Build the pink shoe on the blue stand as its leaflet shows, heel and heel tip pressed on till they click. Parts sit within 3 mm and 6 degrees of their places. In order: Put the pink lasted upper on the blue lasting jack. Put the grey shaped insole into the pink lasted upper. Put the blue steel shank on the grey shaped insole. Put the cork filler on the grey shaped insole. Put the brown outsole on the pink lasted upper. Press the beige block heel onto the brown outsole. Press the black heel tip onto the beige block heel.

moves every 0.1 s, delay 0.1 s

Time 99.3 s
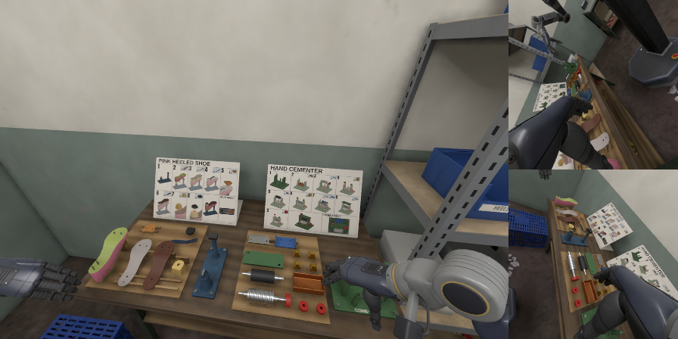C531 R554619307500600500438500578096t515488623i521606624m504606625r487607622l472604602e616607242 L369634321505594534401500514096t515512623i521394624m504394625r487393622l472396602e375579248 E501531

B555503504
B555503503
B552502503
B548502503
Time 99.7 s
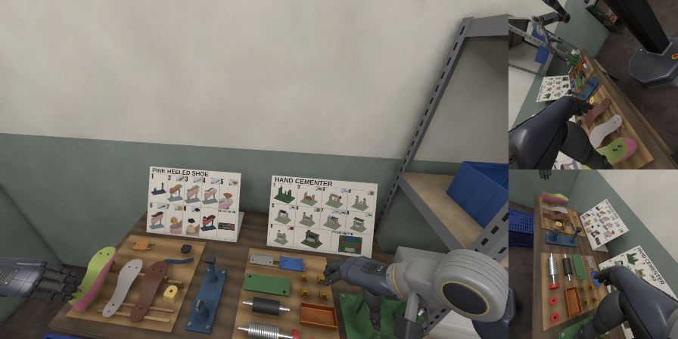C532 R554619307500600500438500578096t515488623i521606624m504606625r487607622l472604602e616607238 L369635320505594534401500514096t515512623i521394624m504394625r487393622l472396602e375579244 E501531

B541502502
B533501501
B524501501
B514501501
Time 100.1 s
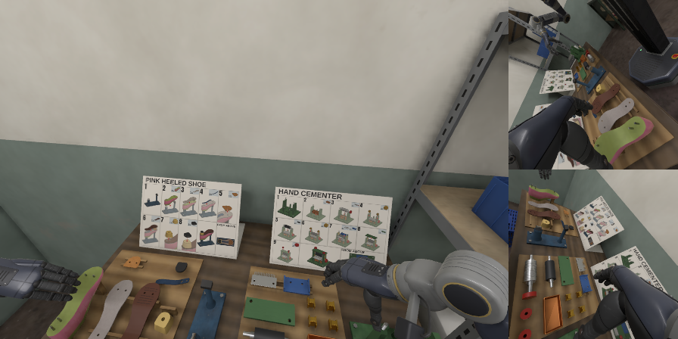C532 R554619306500600500438501578096t515488623i521606624m504606625r487607622l472604602e616607236 L369635320505594534401500514096t515512623i521394624m504394625r487393622l472396602e375579242 E501531

hold
hold
hold
hold
